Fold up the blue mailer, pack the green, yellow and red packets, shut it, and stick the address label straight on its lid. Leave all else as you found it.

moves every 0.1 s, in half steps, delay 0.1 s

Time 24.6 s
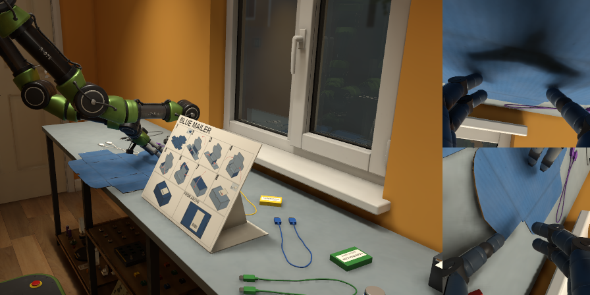C515 R469611631493569572494428569036t500474645i512527647m488527646e399540561 L434616665555574538437508577077t500547645i512451646m488454647e332548625

Rt500496500 Lt500502501i500501501
Lm500498500
R498500500 Lm500498500
Lt500502500i500499500
hold
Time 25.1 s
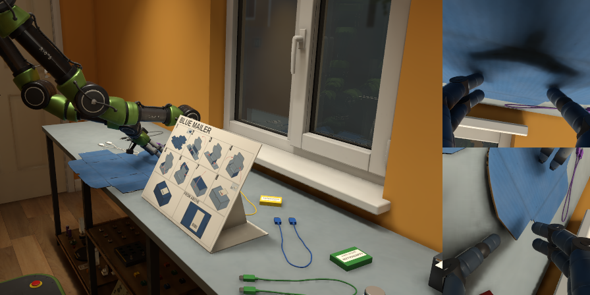C515 R469612630494569572494428569039t500472645i512527647m488527646e399540560 L434616665555574538437508577079t500548646i512452646m488451647e332548625

hold
L472484500496502499500
L443460500492502497500t500503500i500498500m500499500
L407452498489500492500t500504500i500498500m500498500
L383458495488500488500i500498500
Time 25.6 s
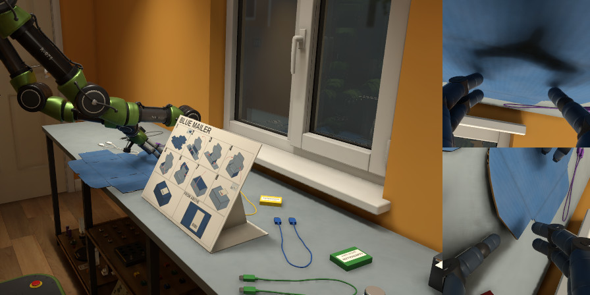C515 R470613630494569572495428569039t500471645i512527647m488527646e399540560 L429613665556574536437510577083t500550646i512451646m488451647e323553625

L374490493488498488500
L382514495489498490500
L415528498493500493500
L453528503
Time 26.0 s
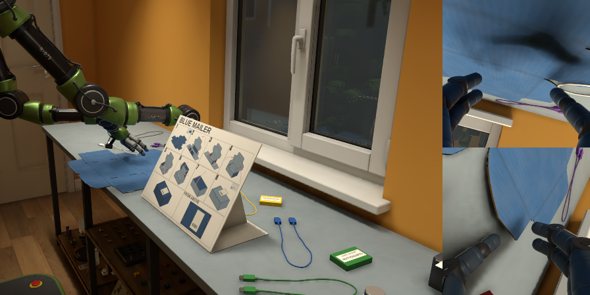C515 R469612630494569572494428569039t500471645i512527647m488527646e399540560 L410613664560573532437518576085t500552646i512450647m488450647e303558624

L482520515498500498500
L496510530
L500504540
L501504547
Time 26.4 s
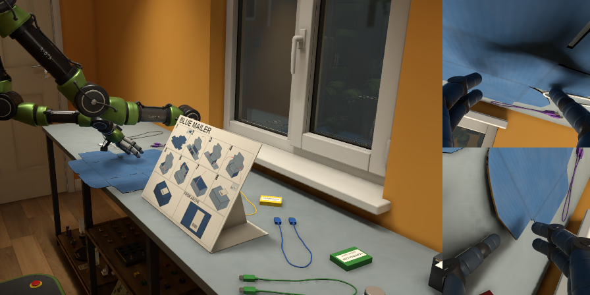C515 R469612630494569572495428569039t500471645i512527647m488527646e399540560 L409615667561573532438519576084t500550646i512450647m488450647e301559624

L501504551
L501502549t500503500
L501492536
L495480518t500504500
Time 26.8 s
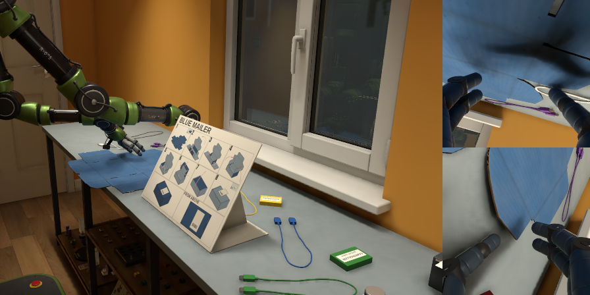C515 R469613630494569572495428569039t500471645i512527647m488527646e399540560 L409615674561573531438519576085t500552646i512450647m488450647e302558625

L483460479502500500500t500501500
L464452444504500503500t500499500
L448462413505500505500t500499500
L439478396507500505500i500501500
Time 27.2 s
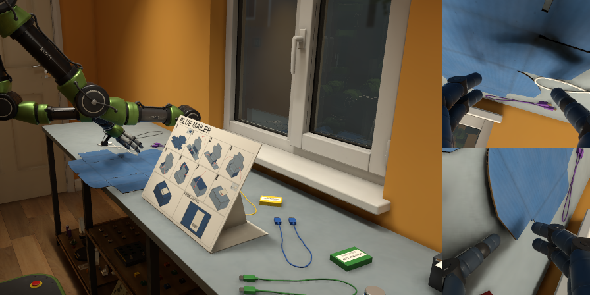C515 R469612630494569572494428569039t500471645i512527647m488527646e399540560 L404609667560573533437517576086t500552646i512450647m488450647e297559624

L434496389507500507500t500499500
L430506385509500507500
L430512385509500507500
L430516386509500507500t500499500
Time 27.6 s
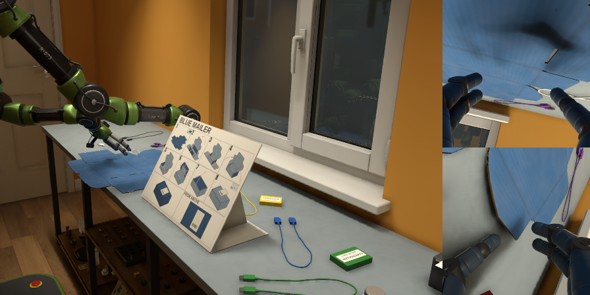C515 R469612630494569572495428569039t500471645i512527647m488527646e399540560 L395609651557574536437512576085t500552646i512450647m488450647e288560622

L437532394507500507500
L445546409507500507500
L463554438
L479552465
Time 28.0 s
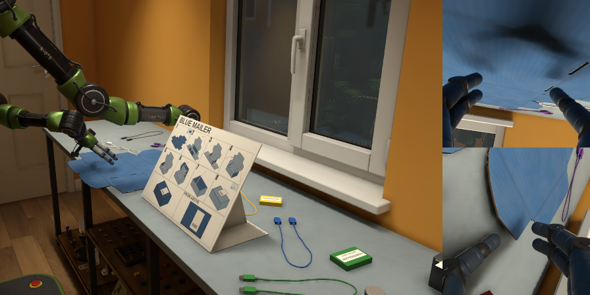C515 R469612630494569572495428569039t500471645i512527647m488527646e399540560 L386615636554574539436506577084t500551645i512450647m488450647e285560623

L490536486
Li500499500
Li500497501
Li500496501
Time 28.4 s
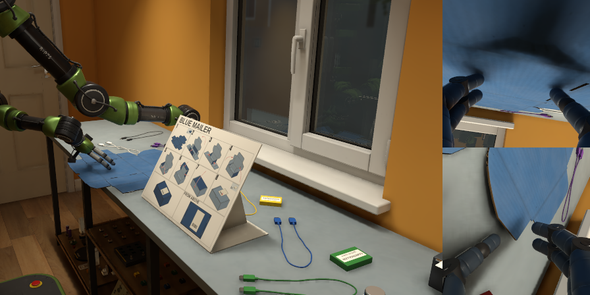C515 R469612630494569572494428569039t500471645i512527647m488527646e399540560 L386616635556573540436507576083t500551645i512453646m488450647e285560623

hold
Li500495501
R493500505
R469500530 Li500494501
R439500556500498500500t500496500i500504500m500504500
R410486563 Li500493501
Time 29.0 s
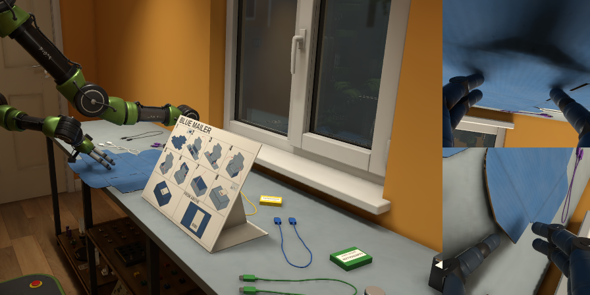C515 R466613634494569572494428569040t500471645i512528647m488528646e397541561 L386616635556573540436507576083t500551645i512453646m488450647e285560623

R393472553500496500500t500496500i500504500m500504500
R387456540504482501500t500495500i500505500m500505500 Li500492502
R393446529508466499500t500495500
R409446513513464492500t500494500i500505500m500505500 Li500491501
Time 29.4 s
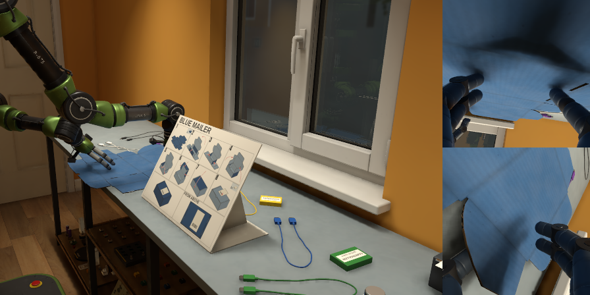C515 R448606641487568572487427567056t500461645i512534647m488534646e386547560 L386616635556573539436508576083t500551645i512452647m488450647e284560623

R428452497519470483500t500495500i500505500m500505500
R438458483522480477500t500497500i500505500m500505500 L494524497501502506500i500490500
R443462475524484473500t500497500i500506500m500506500
R443462473525486469500 Li500489500
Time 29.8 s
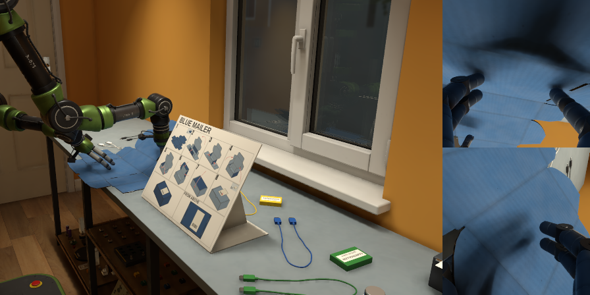C515 R440600640486563577472423558068t500453645i512539647m488539646e376553553 L386616635556573539436508576083t500551645i512453647m488450647e284560623

R445464474527486468500t500499500i500506500m500506500 Li500488500
R447464474527486466500i500504500 Lt500500501
R447466474527484466500t500500501i500505500m500505500 Li500487499
R446470470526484463500
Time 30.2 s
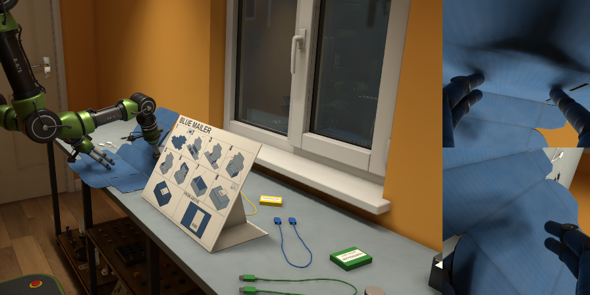C515 R432594635490554584453423544078t500449645i512544647m488544646e363558542 L386616635556573539436508576083t500551646i512452647m488450647e284560623

R442474469526484461500t500501501i500505500m500505500 Li500486499
R438478467526484459500
R436480466524484459500t500502500i500505500m500505500 Li500486499
R437486464522484459500t500504501m500503500
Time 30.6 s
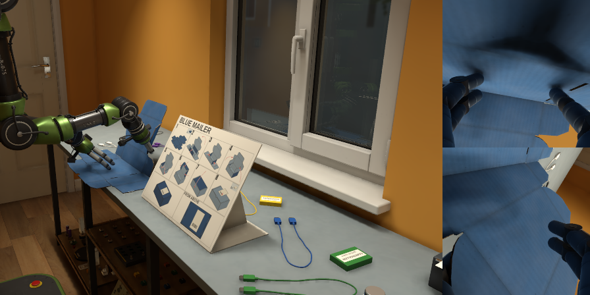C515 R423591629493542590432432527090t500443645i512549647m488549646e349560531 L386616635556573540436507576083t500551646i512452647m488450647e284560623

R437492464520486461500t500504501i500504500m500504500 Li500485499
R437496464518486462500t500506501
R435500464517488464500t500509502 Li500486499
R428512457516488462500t500511502
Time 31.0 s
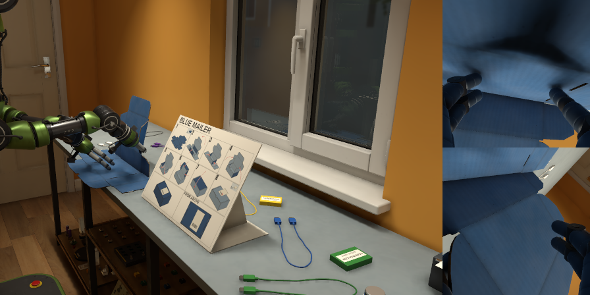C515 R414590624494535594419443516096t500439644i512552647m488552646e336558521 L386616634556573539436507577085t500551646i512449646m488450647e284560623

R420524452516488462500t500513502 Lt500500499
R417538449514488462500t500516502
R422546452511490465500t500516502
R444542465507494477500t500517501 Lt500495500i500502501m500503500
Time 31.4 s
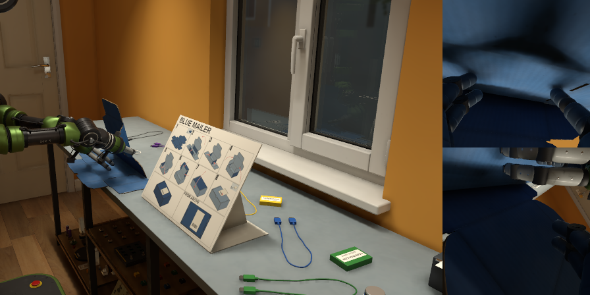C515 R403594616494527596409460506095t500440645i512552647m488552646e324554511 L385617634556573539437506577090t500553645i512442645m488450647e284560623

R468528481t500517501 Lt500489501i500511502m500507500
R499506504497500504500t500517501 L499520504t500483501i500516502m500511500
R523486522492502515500t500517501 L501520504i500517502
R541474534488506525500t500517501 Lt500487500i500515501m500504500
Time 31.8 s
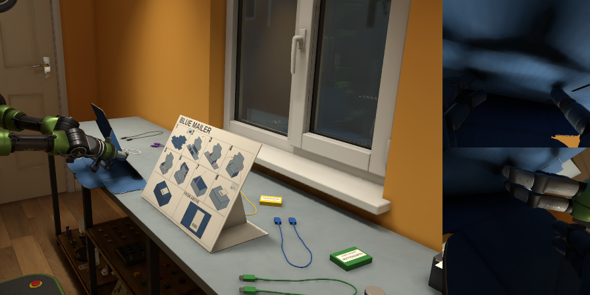C515 R401595615494525597407464504092t500444645i512552647m488552646e323553510 L385617634555574539437506578080t500548645i512443645m488458647e284560623

R550470542486508528500t500510501m500499500 Lt500494500i500514501m500498500
R560472547485510532500m500499500 Lt500499500i500511501m500495500
R565478550482512538500t500505500 Lt500500501i500509502m500494500
R571484553480512541500t500504500i500499500 Lt500501501i500508502
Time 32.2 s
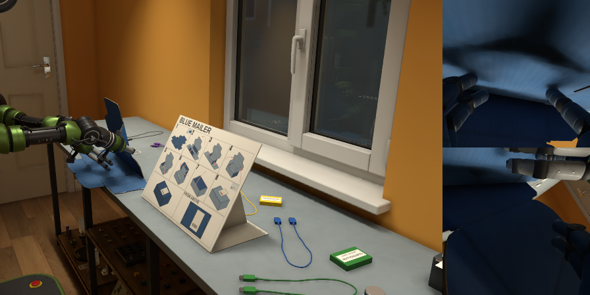C515 R409591620494531595414450511088t500447645i512552647m488552646e330557516 L385617634555574539437507577079t500546645i512445645m488456647e284560623

R575490554477514543500t500502500i500501500 Lt500502501i500507502m500497500
R577500556475516547500t500505500i500497500m500496500 Lm500497500
R579512554472520550500t500510500i500493500m500492500 Lt500503500i500506501
R581520554470522554500t500517500i500486500m500486500
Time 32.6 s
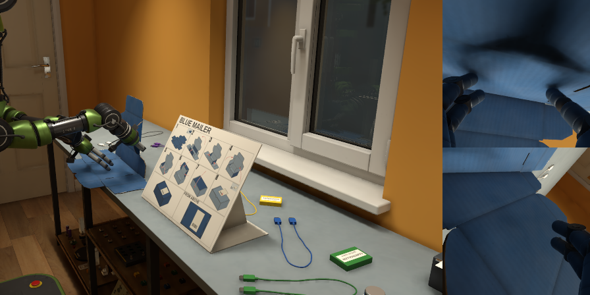C515 R420590628493541591429434524081t500451645i512550647m488549646e345560528 L385617634555574539437507577081t500546645i512445646m488452647e284560623

R583528551470518552500t500499500i500499500m500500501
R590548532485502536500t500494500m500504500 Lm500499500
R594568504501484518500t500490500
R588572454504480501500t500493500
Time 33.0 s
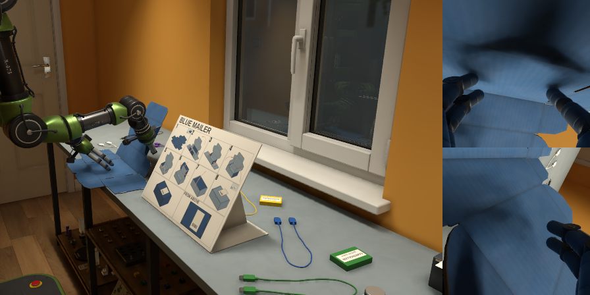C515 R433596634486548587446423534080t500450645i512548647m488548647e362558540 L385617634555574539437507577081t500547645i512445645m488451647e284560623

R574556412495484491500t500499500i500500499m500500499
R555532387479496493500t500508500i500495500m500495500 Lt500504501
R534512382463502503500t500520499i500487500m500487500 L497518508
R499500401446500510500t500503500i500497500m500497500 L497506508
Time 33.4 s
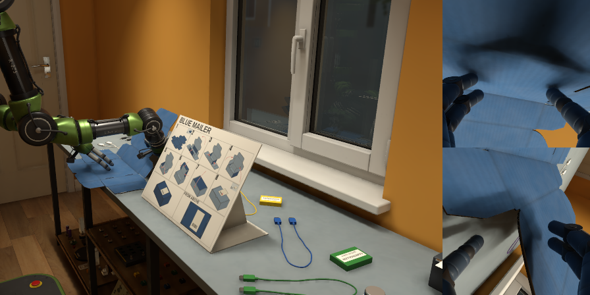C515 R443603619482553583442426535072t500456646i512544647m488544646e366558540 L385617634555574539437506577081t500547645i512446645m488451647e284560623

R466496426431494514500t500496500i500503500m500503500 L493488507496498501500i500505501
R433496460422486511500t500491500 L474468498482492495500
R409498486419480504500 L450448484465486489500t500494500i500510501m500507500
R387502514420480492500 L429446473448478482500t500480498i500516500m500516499
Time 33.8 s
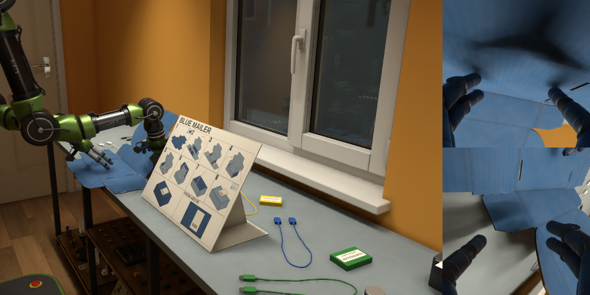C515 R436604609474578557443440557077t500452645i512546647m488546646e367558542 L383613633555576535435513575080t500549646i512451646m488452647e281560624

R373510538422480478500 L418460470436474478500t500467494i500525498m500526497
R371518564433482464500 L418476470431472476500t500499500i500504500m500503500
R378528583444484453500 L420486470427470473500t500501501i500505500m500504500
R392546587459486449500 L421490472427470473500t500503502i500503501m500502501
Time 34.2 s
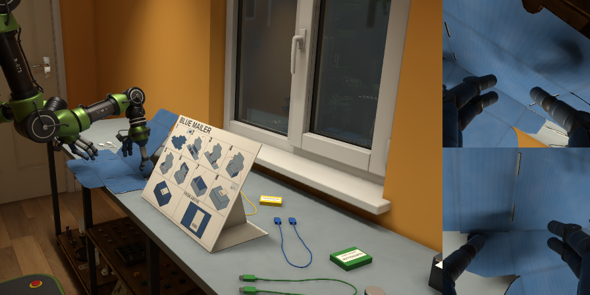C515 R415608618488598517429479568078t500452645i512547647m488547646e362557548 L369608628562577514429548551051t500534645i512465646m488466646e265557627

R407560579469488453500 L421492472425470475500i500505500m500505500
R436564553481492467500 L421492472425470475500t500496500i500505500m500504500
R463556529 L424492470429472475500t500495499i500504499m500504499
R484536510497498493500 L445492478448478480500t500482495i500514497m500514497
